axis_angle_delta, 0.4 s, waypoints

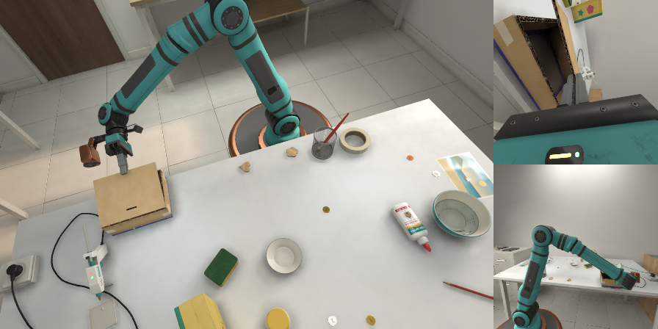R 454 -594 129, 93 23 -29, 28 7 96, 3. Base. Camera 998 -122 890, -56 -5 -82, 5 99 -10

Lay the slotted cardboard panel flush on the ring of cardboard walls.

position: 0.0 0.0 -0.5; gripper: 2.2
base: 0.0 0.0 0.0
